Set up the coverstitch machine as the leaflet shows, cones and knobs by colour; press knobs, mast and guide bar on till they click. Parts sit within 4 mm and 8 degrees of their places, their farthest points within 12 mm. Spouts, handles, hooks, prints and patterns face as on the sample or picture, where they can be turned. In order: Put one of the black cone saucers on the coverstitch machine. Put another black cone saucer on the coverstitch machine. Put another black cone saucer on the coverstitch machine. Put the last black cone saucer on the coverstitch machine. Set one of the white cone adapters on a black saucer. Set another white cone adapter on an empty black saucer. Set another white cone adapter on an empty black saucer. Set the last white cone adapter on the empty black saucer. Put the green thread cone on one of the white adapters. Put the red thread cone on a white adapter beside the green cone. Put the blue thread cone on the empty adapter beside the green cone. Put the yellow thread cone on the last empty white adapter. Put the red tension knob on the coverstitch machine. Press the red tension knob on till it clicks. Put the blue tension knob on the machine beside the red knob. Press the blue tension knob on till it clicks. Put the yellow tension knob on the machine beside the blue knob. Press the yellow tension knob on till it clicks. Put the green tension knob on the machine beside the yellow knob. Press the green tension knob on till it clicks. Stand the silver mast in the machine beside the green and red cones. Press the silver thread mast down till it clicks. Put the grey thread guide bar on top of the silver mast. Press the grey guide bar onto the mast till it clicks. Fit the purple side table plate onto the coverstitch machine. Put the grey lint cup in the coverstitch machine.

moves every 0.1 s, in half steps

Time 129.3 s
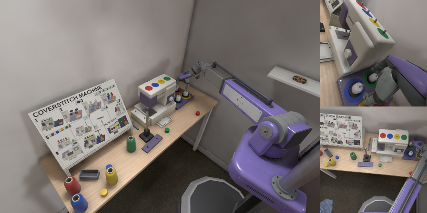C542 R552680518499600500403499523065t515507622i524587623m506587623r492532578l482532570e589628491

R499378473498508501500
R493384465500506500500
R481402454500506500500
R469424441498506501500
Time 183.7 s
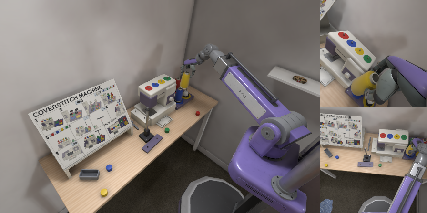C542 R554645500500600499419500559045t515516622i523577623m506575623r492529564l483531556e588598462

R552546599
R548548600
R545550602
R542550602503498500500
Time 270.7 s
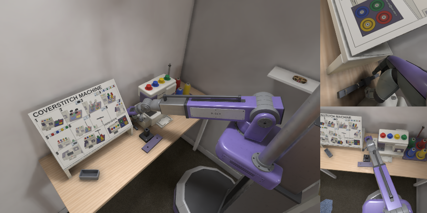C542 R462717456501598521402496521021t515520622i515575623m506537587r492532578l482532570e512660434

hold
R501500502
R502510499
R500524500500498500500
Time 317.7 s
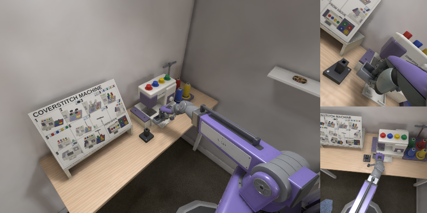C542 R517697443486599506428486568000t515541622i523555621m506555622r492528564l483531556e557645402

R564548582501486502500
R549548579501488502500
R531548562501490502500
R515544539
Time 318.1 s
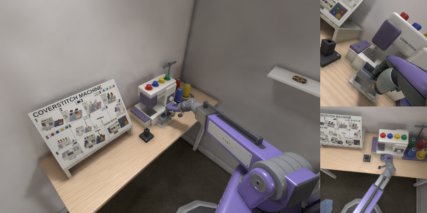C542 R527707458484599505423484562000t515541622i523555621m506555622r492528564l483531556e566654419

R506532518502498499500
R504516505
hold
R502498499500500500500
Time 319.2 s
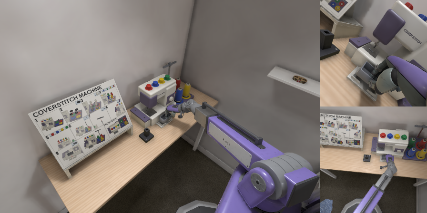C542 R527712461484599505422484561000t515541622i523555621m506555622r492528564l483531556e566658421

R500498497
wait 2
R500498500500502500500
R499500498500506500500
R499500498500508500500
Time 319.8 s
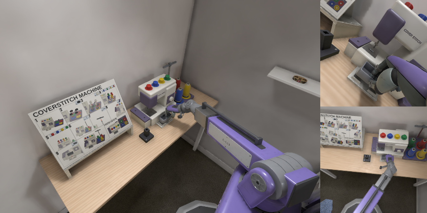C542 R527712460484599505424485563000t515541622i523555621m506555622r492528564l483531556e566658421

R499502498500508500500
R499506498499506498500
R502508499
R504508499
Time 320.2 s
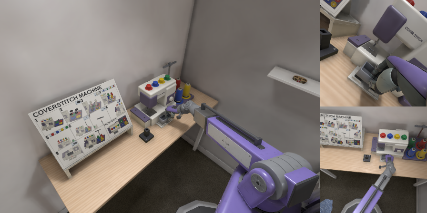C542 R527713460485599505426485566000t515541622i523555621m506555622r492528564l483531556e565659420

R507506499
R504508499
R503510500
R499512498501500494500
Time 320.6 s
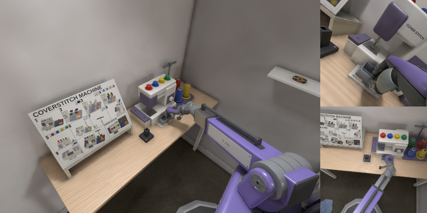C542 R528715460486599505426486566000t515541622i523555621m506555622r492528564l483531556e566661420

R496510498503500488500t501510496i499494498m500494497
R493506498503500488500t500503499i500498500m500498499r500500499
R494504499503500490500t500499500i500501500m500501500r500500501
Rr499500500
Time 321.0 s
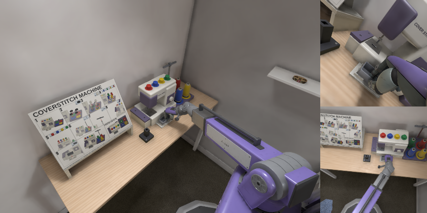C542 R527717460493599507425490565001t515540622i524557622m506556623r492528564l483531556e562661419

R499500498500500497500t500499500i500501500m500501500r500500499
R499498498m500501500r500500499
Rt500497500i500503500m500503500
Rt500496500i500506500m500504500
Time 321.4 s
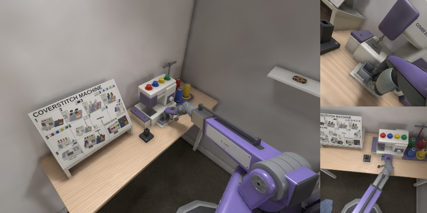C542 R527717460494600507425491565005t515538622i523558622m506558623r492528564l483531556e561661419

Rt500496500i500505500m500504500r500500502l500500502
Rt500495500i500505500m500503500r500501506l500500505
Ri500504501m500502500l500501510
R502488499r499502509l500501507
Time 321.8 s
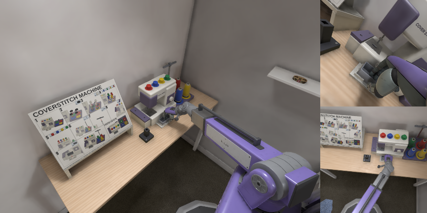C542 R527716460494600507425491565015t514533622i524565623m506562623r492529570l483531563e561661419

R502472499t500498500i500503501m500502500
R502460499t501495500i500505500m500505500r499502505l500500502
R503452498t501492500i500508500m500508500r500501503l500501506
R509438493t500490500i500510500m500510500r500501502
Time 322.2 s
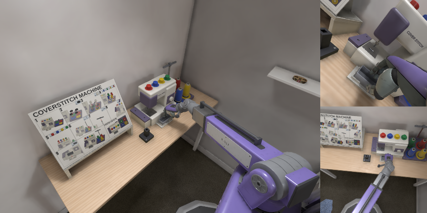C542 R527709460494600507425491565028t515527622i524572623m506568623r491531577l483531568e562655419

R516422485t500489500i500511500m500511500l500501502
R523406477t500488500i500511500m500511500l500501502
R527402473t500488500i500512500m500512500
R531410471i500508500
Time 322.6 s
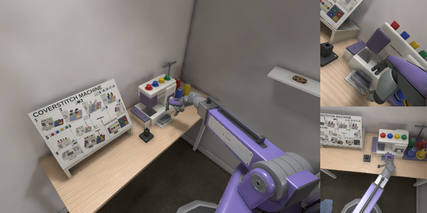C542 R532691456493600507425490565056t515513622i524586623m506582623r491532578l482532570e565641414

R529424472i500503500l500500501
R524456479i500499500
R516486485i500497500
R509502493
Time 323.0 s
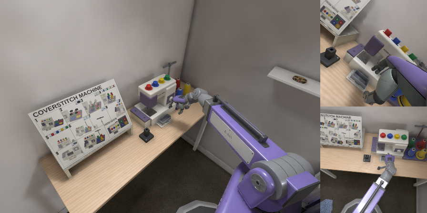C542 R536684452493600507425490565060t515510622i524586623m506585623r491532578l482532570e570633409

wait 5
R500500500
hold
R502500499
hold
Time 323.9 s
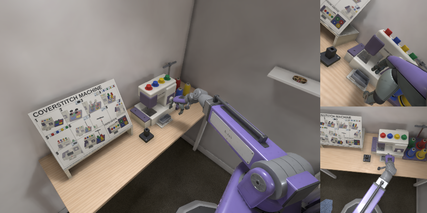C542 R536684452494600507425491565060t515510622i524585623m506585623r491532578l482532570e570633409

hold
hold
hold
hold
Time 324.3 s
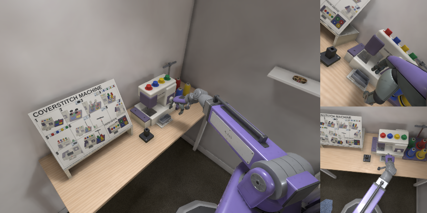C542 R536684452494600507425491565060t515510622i524585623m506585623r491532578l482532570e570633409

hold
hold
hold
hold
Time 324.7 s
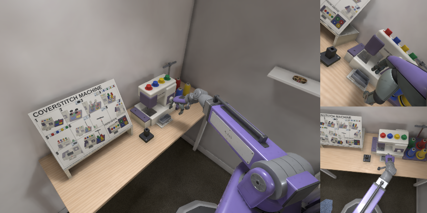C542 R536684452494600507425491565060t515510622i524585623m506585623r491532578l482532570e570633409

done
